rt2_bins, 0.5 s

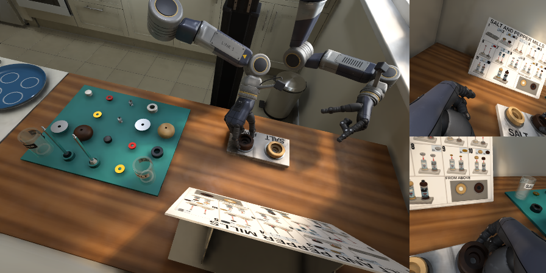R 504 125 891, 28 38 -88, 81 -58 0, 34, tips 15 13 124, 15 79 125, 6 45 63, -10 43 56, -22 42 51. L 403 391 951, 30 -81 -50, -94 -34 0, 72, tips 15 12 123, 15 -106 124, 6 -44 74, -10 -40 66, -22 -39 59. Base. Camera 928 48 1463, -57 -8 -82, -24 97 7

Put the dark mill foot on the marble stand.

0 128 128 128 128 128 128 128 127 108 130 127 148 130 128 126 134 128 128 131 128 128 130 128 128 128 128 128 128 64 128 128 128 128 128 128 128 128 128 128 128 128 128 128 128 128 128 128
